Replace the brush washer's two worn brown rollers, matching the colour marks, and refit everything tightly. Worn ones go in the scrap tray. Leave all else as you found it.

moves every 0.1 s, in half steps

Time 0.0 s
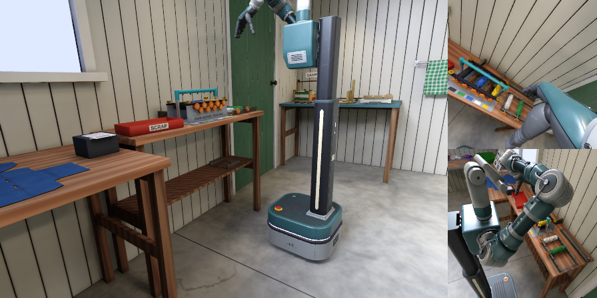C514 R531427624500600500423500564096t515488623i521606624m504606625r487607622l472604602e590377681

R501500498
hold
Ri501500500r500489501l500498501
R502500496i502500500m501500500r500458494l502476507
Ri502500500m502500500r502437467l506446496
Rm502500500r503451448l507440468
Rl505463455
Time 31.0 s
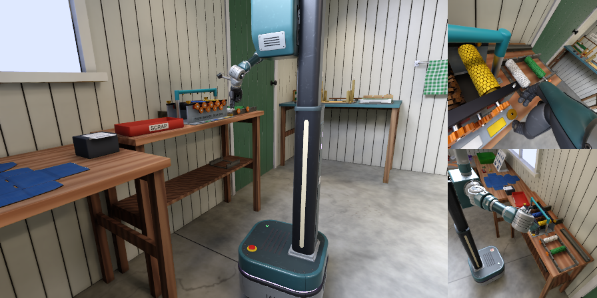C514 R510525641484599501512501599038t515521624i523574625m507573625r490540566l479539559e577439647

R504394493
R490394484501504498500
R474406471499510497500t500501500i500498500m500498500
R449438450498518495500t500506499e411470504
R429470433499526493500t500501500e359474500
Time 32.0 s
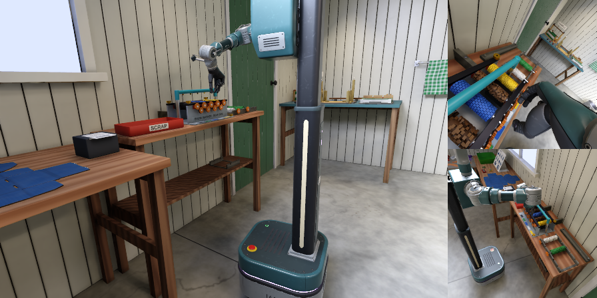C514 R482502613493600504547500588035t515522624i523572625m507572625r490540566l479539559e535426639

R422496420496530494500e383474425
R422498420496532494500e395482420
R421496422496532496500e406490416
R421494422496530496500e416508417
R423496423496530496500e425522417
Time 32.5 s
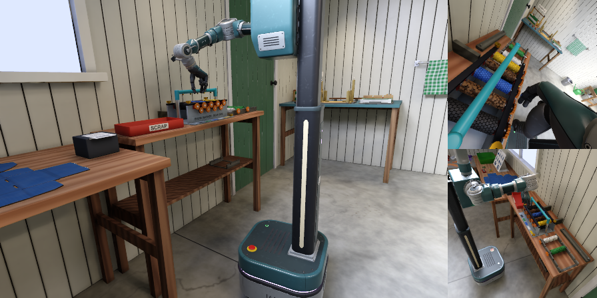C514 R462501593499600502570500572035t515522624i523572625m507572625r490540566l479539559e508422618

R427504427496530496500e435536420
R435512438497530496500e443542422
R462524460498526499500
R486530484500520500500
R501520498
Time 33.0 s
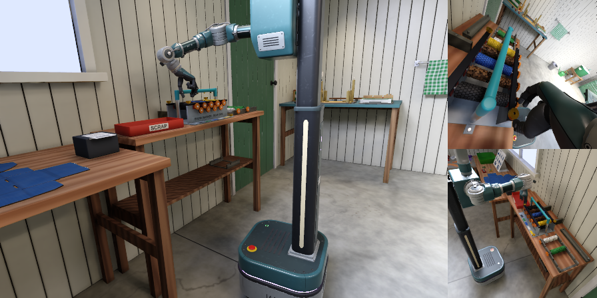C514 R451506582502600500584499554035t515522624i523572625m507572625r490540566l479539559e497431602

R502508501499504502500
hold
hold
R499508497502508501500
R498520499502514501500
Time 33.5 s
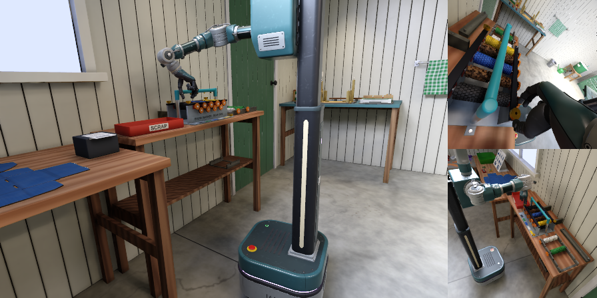C514 R450507582501600500586500550035t515522624i523572625m507572625r490540566l479539559e497432602

R498528499502516501500
R501528498500514500500
R502520496500510500500
hold
hold
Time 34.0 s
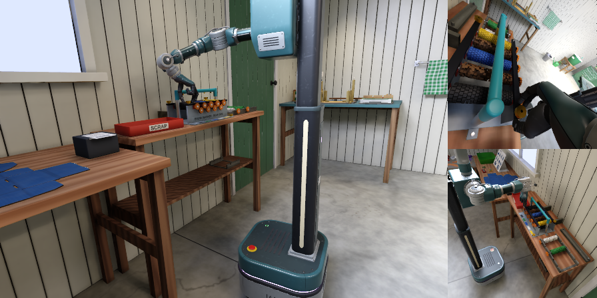C514 R450512583500600500590500543035t515522624i523572625m507572625r490540566l479539559e496437601

Rt500502500i500498500m500497500
Rt500508500i500492500m500492500
Rt500512500i500488500m500488500
Rt500503500i500497500m500498500
Rt500507498i500499499m499497498r500501499l500500499
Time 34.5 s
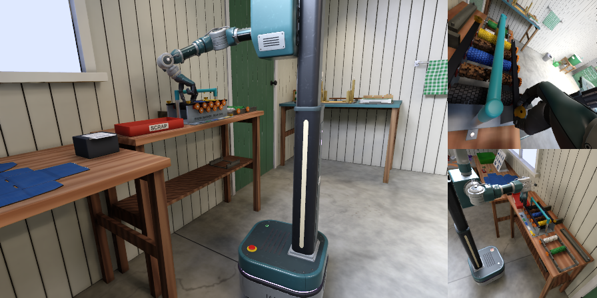C514 R450512583500600500590500543023t515528625i524565626m507566626r490540566l479539559e496437601

Rt502521492i499494497m499491495r500500497l500500498
Rt503527489i498489496m499487494l501500497
Rt503524490i498489496m500487494r500500497
Rt502523491i498487496m500484494r500500497l501501497
Rt502521493i498488497m500486495r500500497
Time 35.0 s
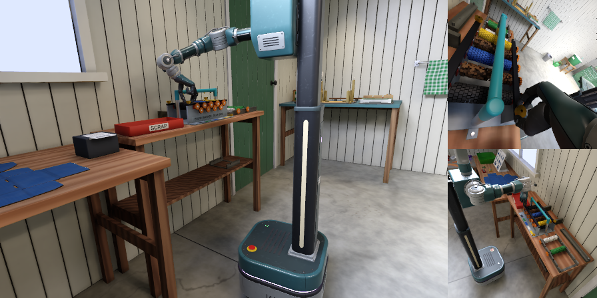C514 R450513583500600500590500543019t515531623i524564625m506566625r490540561l479540555e496437601

Rr500500497l500500498
Rt502522492r500501497l500500498
hold
R501498498500480500500
R501498498500448500500t502523492r500501498l500501498
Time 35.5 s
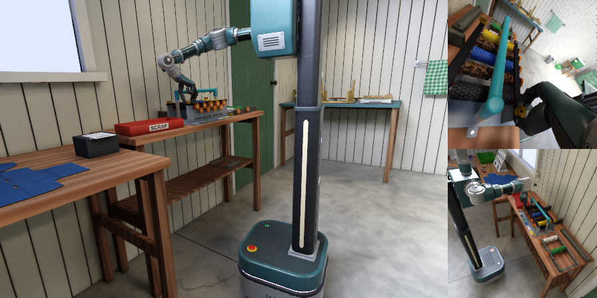C514 R450513583501600500586500551019t516530624i523563625m506565625r490541558l479540553e496436601

R501498498500422500500
R502498496499414502500
R502498496499414502500t501525490i499489496r499502499l500501499
R502498496499414502500t501528489i499488496m500485494
R502498496500412500500t501531487i498486495m500483493
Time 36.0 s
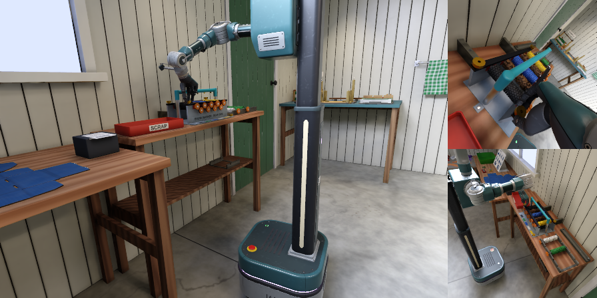C514 R450513583500600500527500596018t517530624i524562625m506565625r490543556l478542551e498429605

R502498496500412500500t501533485i497486494m499482492e526480538
R502498496499414502500e536506554
R504498497499414502500e542508559
R504498496499432502500
R504498497500466500500
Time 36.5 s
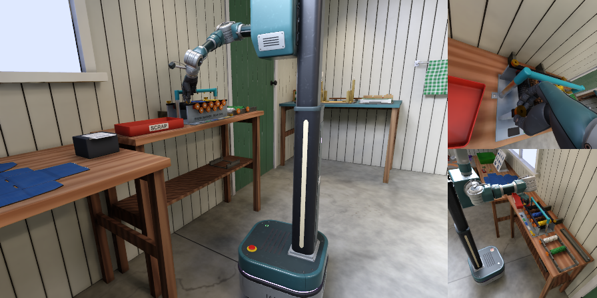C514 R450513583500600500459500591018t517531624i523563625m505565625r490543556l478542551e506427616

R502498496500492500500
hold
Rt499529488i499486495m501484493
Rt499515495i499493498m501492497
Rt501500500i499500500m499500500
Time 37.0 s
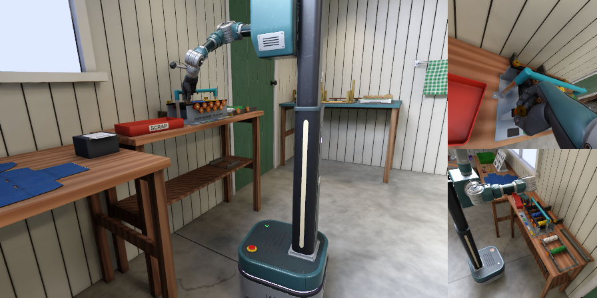C514 R450513583500600500459500591019t517531624i524563625m506566625r490543556l478542551e507426616

Rt500499500i499501500m499500500
Rt500499500i499501500m499501500
Rt500499500i500502500m500501500
Rt500498500i500502500m500502500
Rt499493500i500507500m501506500r500499504l500499503
Ri500508500
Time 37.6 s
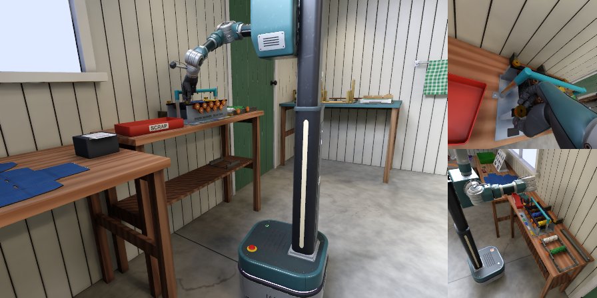C514 R450513582501600500459500591031t516525624i523570625m505571626r490542558l478541552e507426616

Rt499495500i500505500m501502499r500498507l501498506
Ri501500500r500500504l501499504
R500498500500524500500m501499500r500501503l500500503
R500498500500566500500t499500500r500500502l500500502
R498500499501600498500l501499502
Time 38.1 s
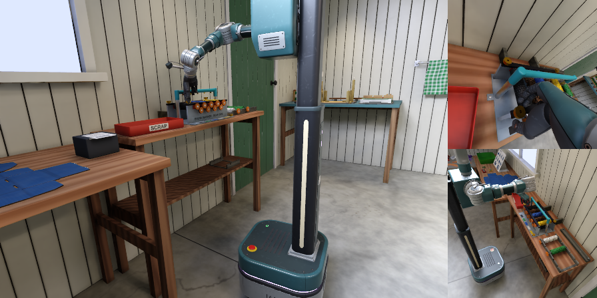C514 R450512583500600499487501599035t515521624i524572625m506572625r490542564l478540558e505428614

R497500496503612499500l501499502
R513500505503588499500r500499501
R538498517503546499500
R547496535r500499501
R532496548
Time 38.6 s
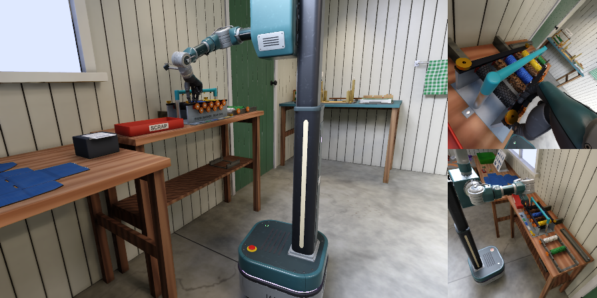C514 R457512587501600500537499593040t513517624i524572625m506572625r490540566l479539559e503434612

R501498547t501505500
R468500537t504506500
R452500511t505504500
R453500478t505501500
R475498456t503499501
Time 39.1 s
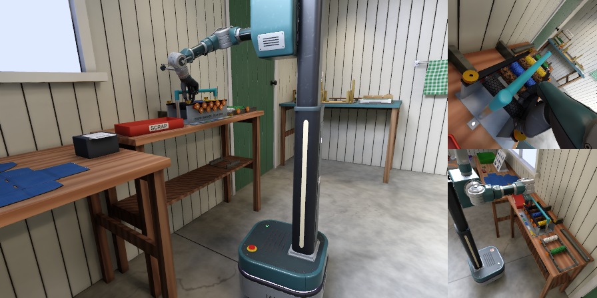C514 R450512592501600500538499593031t516526624i524572625m506572625r490540566l479539559e502434611

R504498448t501497501
R531498462t499495501
R547498486t496495500
R546498516t494499500
R528498541t495503499
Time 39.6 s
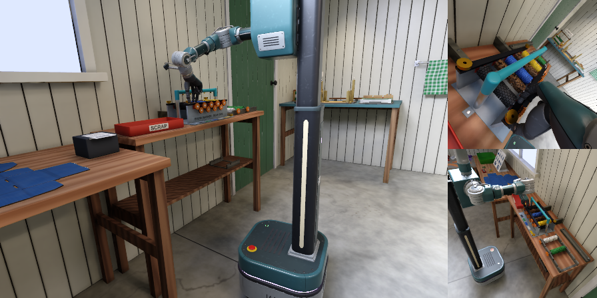C514 R456512586500600500537499593041t514516625i524572625m506572625r490540566l479539559e502434612

R500500549t497506499
R470500541t502507499
R453498514t505506500
R452498480t507501501
R472500457t505498501
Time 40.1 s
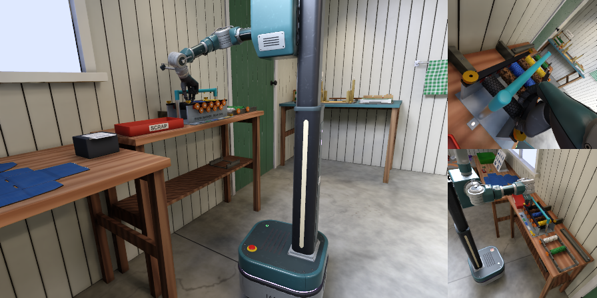C514 R449512591501600500537499593029t516528624i524572625m506572625r490540566l479539559e502434611

R504500448t503495501
R531498462t500494501
R549498487t497495500
R547498517
R530498542t496502499
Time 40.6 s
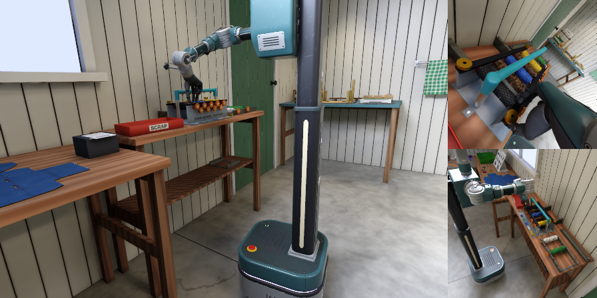C514 R457512586500600500537499593041t515515625i524572625m506572625r490540566l479539559e503434612

R500498549t498506499
R469498540t502507500
R451500513t505506500
R451500482t507502501
R472500457t505498501
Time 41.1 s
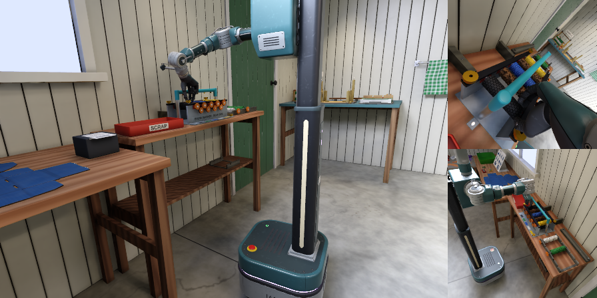C514 R449512591501600500537499593029t516527624i524572625m506572625r490540566l479539559e502434611

R504498448t503496501
R531498462t500494501
R549498487t497495501
R546498516t495498500
R528498543t495502499
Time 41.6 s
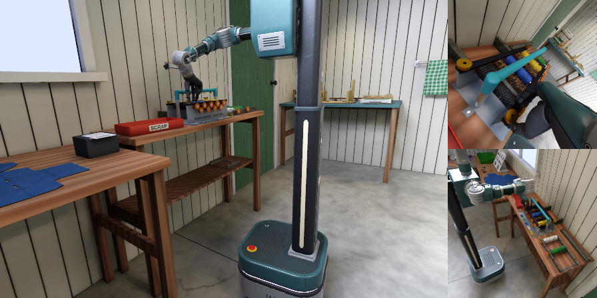C514 R456511586500600500537499593041t515516625i524572625m506572625r490540566l479539559e503434612

R500500549t497505499
R470500541t502508499
R453500514t505506500
R452500480t507500501
R474500458
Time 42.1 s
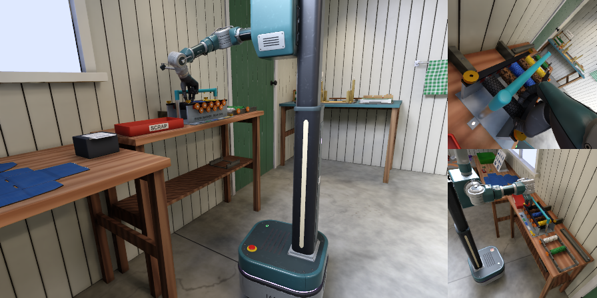C514 R449512591501600500537499593031t517526624i524572625m506572625r490540566l479539559e502434611

R504498448t501496501
R519496463
R516498481t498498500
Rt497499500
hold
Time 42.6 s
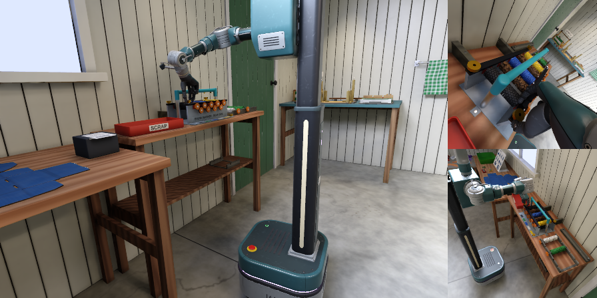C514 R451511584501600501537499593037t516520625i524572625m506572625r490540566l479539559e500434608

hold
Rt499501499
Rt499502499
hold
R502500496
hold
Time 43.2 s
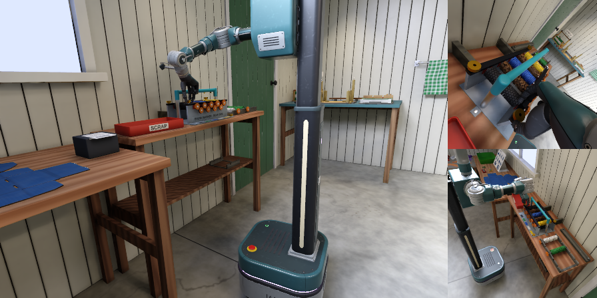C514 R451512584501600501537499593036t515521624i524572625m506572625r490540566l479539559e500434608

Rt500502500
hold
hold
R502498496503500504500t500502500
R501498494504500509500
R503500490507500517500t500502500
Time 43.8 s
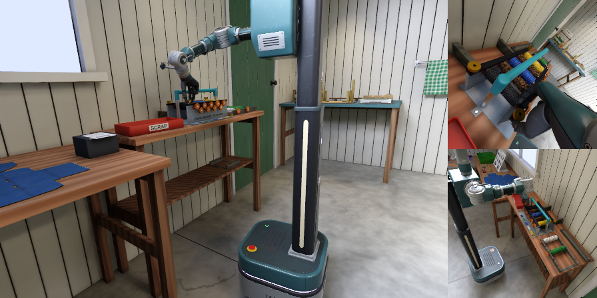C514 R451512584498600502537499593035t515522624i524572625m506572625r490540566l479539559e500434608

R504500488508500520500
R502498487507500517500t500499500
R500498491504500513500
hold
R502500496
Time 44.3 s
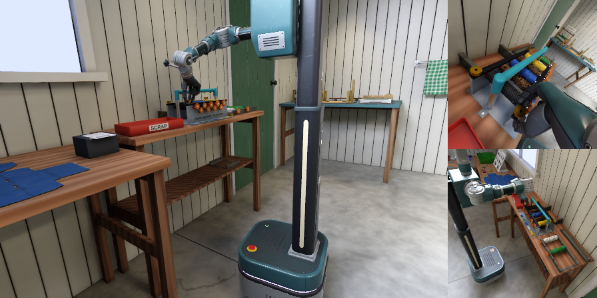C514 R451512582485599507537499593035t515522624i524572625m506572625r490540566l479539559e501434609

hold
Rt500505500i500496500m500495500
hold
Rt500505500i500496500m500495500
Rt500504500i500496500m500497500
Rt501505499i499498500m500497499
